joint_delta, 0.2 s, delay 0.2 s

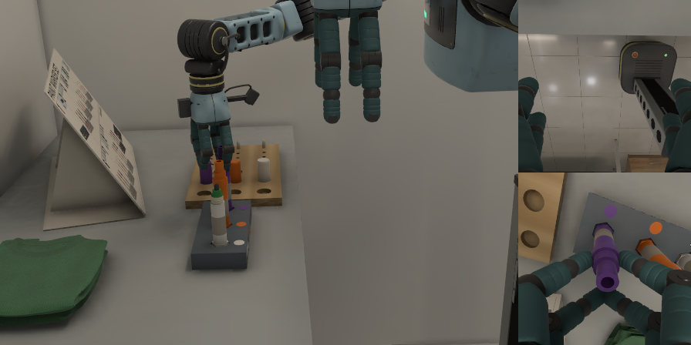R joints 61 31 -72 93 -114 92 128, 481 -112 127, 0 0 -100, -33 94 0, 19, tips 19 -16 130, 19 18 130, -19 4 126, -19 -6 126. L joints 114 97 -83 132 -70 115 -51, 293 361 377, 0 0 -100, 0 -100 0, 112, tips 19 66 131, 19 -66 131, -19 -66 131, -19 66 131. Torso joints 791. Base. Camera 362 1048 560, 3 -93 -37, -100 -2 -4

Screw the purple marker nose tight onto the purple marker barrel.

R497502506500499503561485t500524489i500465480m500479486r500521486 B500500500
